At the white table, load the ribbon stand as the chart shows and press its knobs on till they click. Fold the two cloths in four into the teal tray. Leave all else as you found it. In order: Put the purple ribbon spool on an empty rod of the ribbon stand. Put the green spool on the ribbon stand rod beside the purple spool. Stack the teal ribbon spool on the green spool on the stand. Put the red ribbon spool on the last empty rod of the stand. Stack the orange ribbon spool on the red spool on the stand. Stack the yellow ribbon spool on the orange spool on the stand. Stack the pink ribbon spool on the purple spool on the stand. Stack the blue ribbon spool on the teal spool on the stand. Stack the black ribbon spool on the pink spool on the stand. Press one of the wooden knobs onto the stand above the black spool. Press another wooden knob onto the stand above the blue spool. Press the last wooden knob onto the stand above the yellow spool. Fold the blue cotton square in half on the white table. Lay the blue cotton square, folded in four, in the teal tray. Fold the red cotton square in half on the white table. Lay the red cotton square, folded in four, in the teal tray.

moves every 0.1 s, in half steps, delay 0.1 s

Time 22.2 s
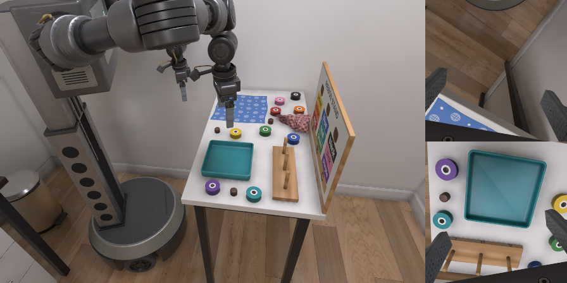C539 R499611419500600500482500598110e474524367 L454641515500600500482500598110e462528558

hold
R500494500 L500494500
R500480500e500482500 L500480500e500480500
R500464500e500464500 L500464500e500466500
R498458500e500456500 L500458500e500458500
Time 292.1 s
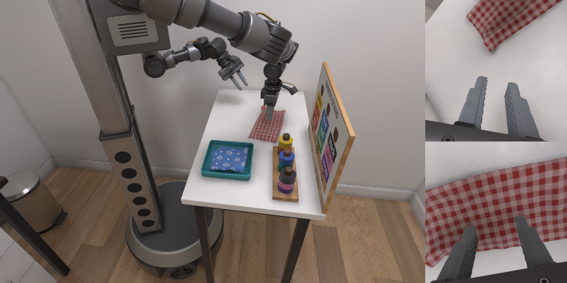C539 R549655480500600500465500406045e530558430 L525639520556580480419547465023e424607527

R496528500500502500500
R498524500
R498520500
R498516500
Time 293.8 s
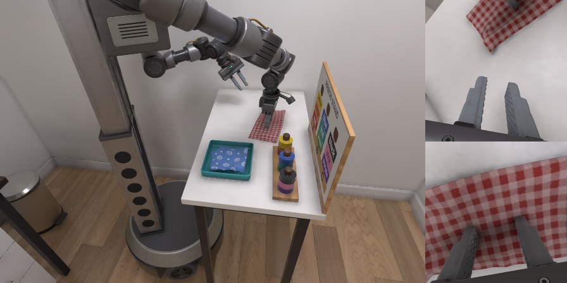C539 R548665481500600500464500407045e526563434 L525639520556580480419547465023e424607527

R498508500500500500504
hold
R500506500
hold
L500500500
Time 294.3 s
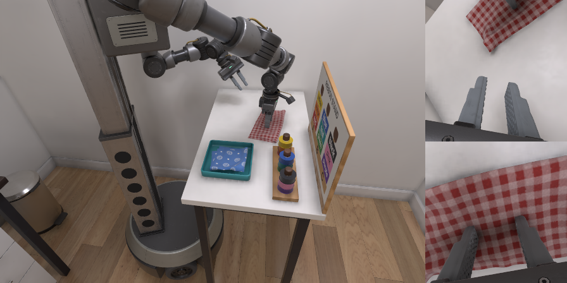C539 R548665481500600500464500407045e525563434 L525639520556580480419547465023e424607527

R498506498
R498506498500500500496
hold
R498506500500500500495
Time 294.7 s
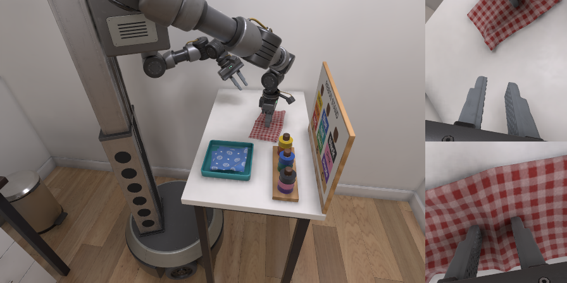C539 R548665481500600500464500407035e525563434 L525639520556580480419547465023e424607527

hold
R498506500500500500495
hold
R500506498500500500496
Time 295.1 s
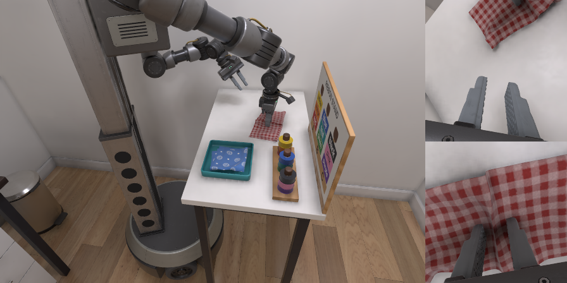C539 R548665481500600500464500407026e525563434 L525639520556580480419547465023e424607527

hold
R500506498500500500495
hold
R498506500500500500495
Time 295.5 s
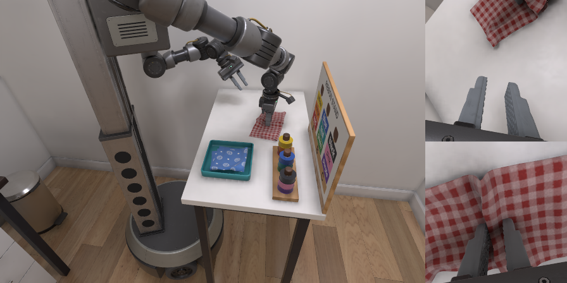C539 R548665481500600500464500407018e525563434 L525639520556580480419547465023e424607527

hold
R500506500500500500496
hold
R500506500500500500497
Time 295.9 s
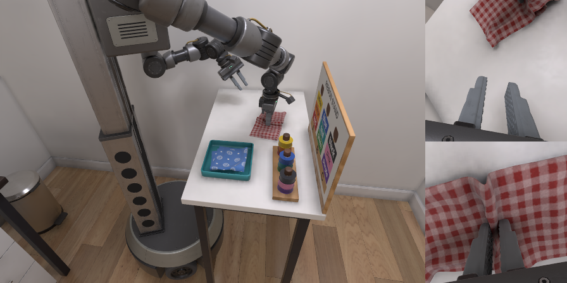C539 R548665481500600500464500407009e525563434 L525639520556580480419547465023e424607527

hold
R498504498500500500495
R498506498
hold
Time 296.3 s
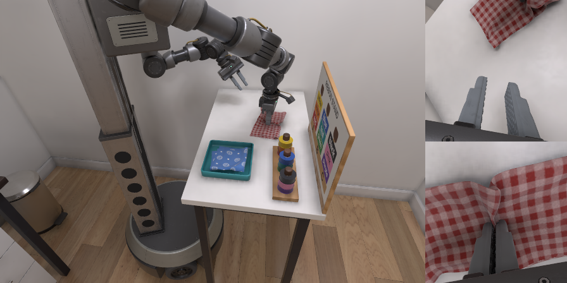C539 R548665481501600500464500407003e525563434 L525639520556580480419547465023e424607527

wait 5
R498502498
R498498498
R500492498
R500484500
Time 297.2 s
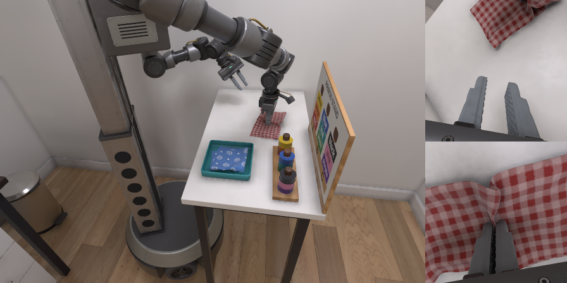C539 R548665481501600500464500407003e526563434 L525639520556580480419547465023e424607527

R500478500
R500474500
R500472498500500502500
R500474500
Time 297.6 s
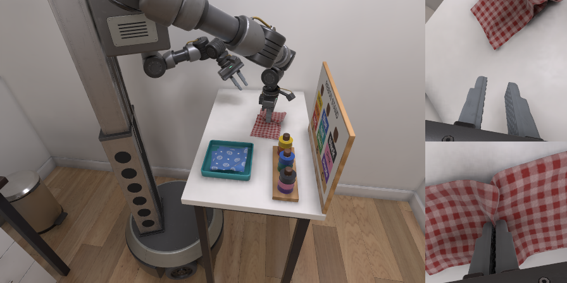C539 R548661480501600500464500407003e528561431 L525639520556580480419547465023e424607527

R500474500
R500474500
R500476500
R500482500
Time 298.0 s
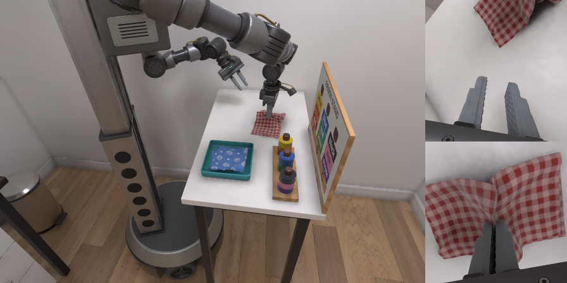C539 R548655480500600500464500407003e530559429 L525639520556580480419547465023e424607527

R498486500
R498490500
R500494500
hold
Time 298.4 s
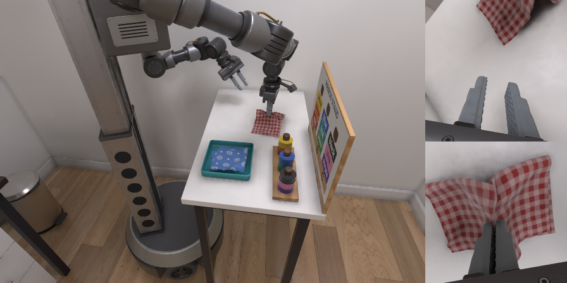C539 R548652480500600500464500407003e531557428 L525639520556580480419547465023e424607527

hold
hold
R498494500
R498484500
R498474498
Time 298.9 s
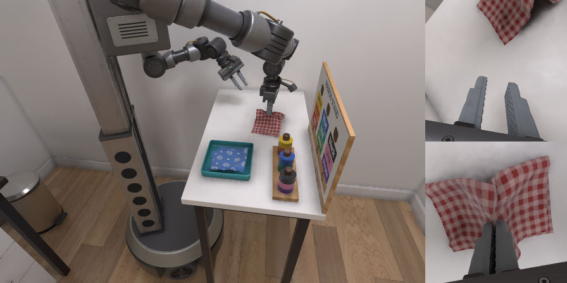C539 R548651480500600500464500407003e532557428 L525639520556580480419547465023e424607527

R496466498
R494458497e518470486
R492452497500498500500e522462487
R485454492e522460483
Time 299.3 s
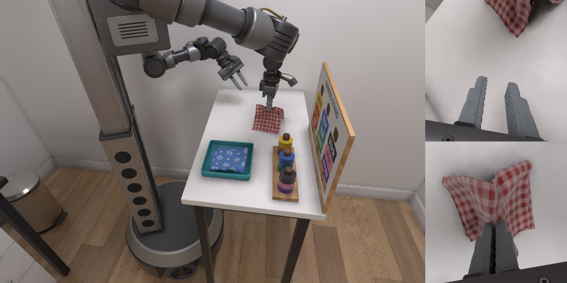C539 R547644480500600500464500407003e534553426 L525639520556580480419547465023e424607527

R471462486500496502500e519466476
R460472481500494502500e517470476
R454486478500494502500e513476479
R452490478500494500500e512476483
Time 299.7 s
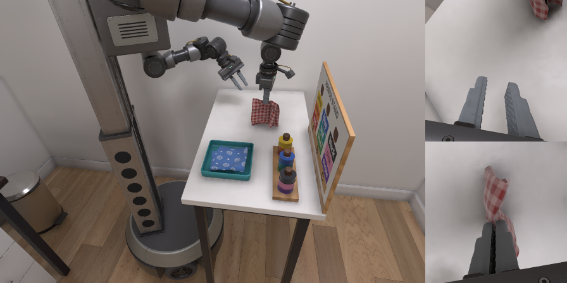C539 R542636478500600500467500406003e538546421 L525639520556580480419547465023e424607527

R452492478500494500500e510480485
R453492476500494502500e509478489 L500500500
R451492476500494502500e509478493
R450494478500494500500e507484493
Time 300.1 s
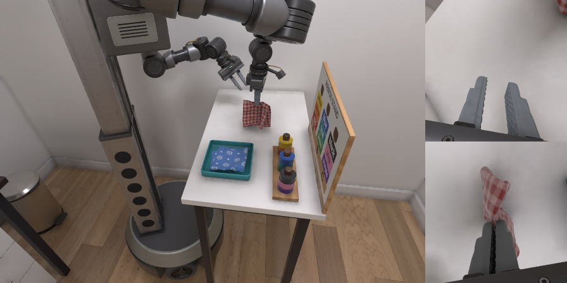C539 R532634473500600500471500404003e541541418 L525639520556580480419547465023e423607527

R451496476500494500500e504488497
R453498476500494500500e504486499
R453502476500494502500e502494496
R453504476500494500500
